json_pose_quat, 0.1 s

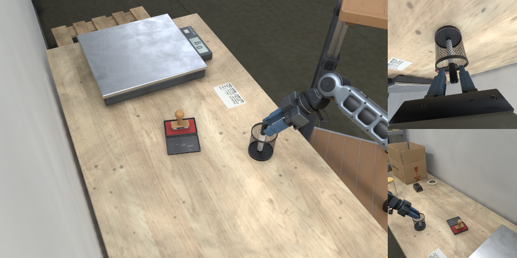R 559 -396 122, 21 -63 -75, 95 30 1, 33. Camera 1348 -342 954, -63 -24 -74, -35 94 0
{"arm": {"position": [0.559, -0.396, 0.122], "rotation": [0.289, 0.553, 0.753, -0.209], "gripper": 0.033}}

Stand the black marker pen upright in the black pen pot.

{"arm": {"position": [0.559, -0.396, 0.123]}}
